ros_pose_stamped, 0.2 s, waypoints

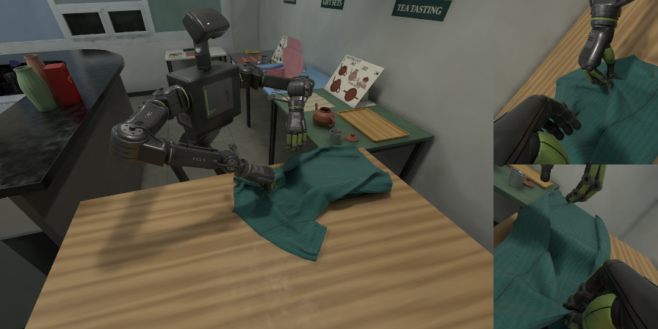R 458 -102 869, 5 21 -98, 64 74 19, 0, tips 13 36 125, 23 47 124, 4 49 126, -13 47 122, -27 49 109. L 444 69 972, 0 1 -100, -59 80 0, 46, tips 15 -16 124, 21 -77 125, 4 -77 125, -12 -77 122, -28 -79 109. Base. Camera 841 -605 1488, -54 56 -63, 73 68 -3
right_pose: {position: {x: 0.4580, y: -0.1016, z: 0.8694}, orientation: {x: -0.342, y: -0.933, z: -0.109, w: 0.016}}
right_gripper: {position: 0.0000}
right_thumb: {thumb_x: 0.0131, thumb_y: 0.0362, thumb_z: 0.1251}
right_index: {index_x: 0.0229, index_y: 0.0466, index_z: 0.1244}
right_middle: {middle_x: 0.0042, middle_y: 0.0486, middle_z: 0.1260}
right_ring: {ring_x: -0.0127, ring_y: 0.0470, ring_z: 0.1217}
right_little: {little_x: -0.0272, little_y: 0.0492, little_z: 0.1093}
left_pose: {position: {x: 0.4435, y: 0.0686, z: 0.9718}, orientation: {x: -0.312, y: 0.950, z: 0.003, w: 0.001}}
left_gripper: {position: 0.0457}
left_thumb: {thumb_x: 0.0150, thumb_y: -0.0164, thumb_z: 0.1243}
left_index: {index_x: 0.0210, index_y: -0.0768, index_z: 0.1251}
left_middle: {middle_x: 0.0042, middle_y: -0.0773, middle_z: 0.1247}
left_ring: {ring_x: -0.0122, ring_y: -0.0769, ring_z: 0.1218}
left_little: {little_x: -0.0279, little_y: -0.0794, little_z: 0.1092}
base: {forward: 0.0000, left: 0.0000, turn_left: 0.000}

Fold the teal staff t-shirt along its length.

right_pose: {position: {x: 0.4598, y: -0.1041, z: 0.8651}, orientation: {x: -0.336, y: -0.935, z: -0.110, w: -0.003}}
right_thumb: {thumb_x: 0.0166, thumb_y: 0.0573, thumb_z: 0.1176}
right_index: {index_x: 0.0199, index_y: 0.0387, index_z: 0.1208}
right_middle: {middle_x: 0.0049, middle_y: 0.0424, middle_z: 0.1230}
right_ring: {ring_x: -0.0127, ring_y: 0.0475, ring_z: 0.1217}
right_little: {little_x: -0.0271, little_y: 0.0491, little_z: 0.1093}
left_pose: {position: {x: 0.4512, y: 0.0683, z: 0.9693}, orientation: {x: -0.314, y: 0.949, z: 0.003, w: 0.002}}
left_thumb: {thumb_x: 0.0149, thumb_y: -0.0165, thumb_z: 0.1243}
left_index: {index_x: 0.0211, index_y: -0.0772, index_z: 0.1251}
left_middle: {middle_x: 0.0038, middle_y: -0.0773, middle_z: 0.1249}
left_ring: {ring_x: -0.0122, ring_y: -0.0771, ring_z: 0.1218}
left_little: {little_x: -0.0278, little_y: -0.0794, little_z: 0.1092}
base: {forward: 0.0002, left: 0.0004, turn_left: 0.000}
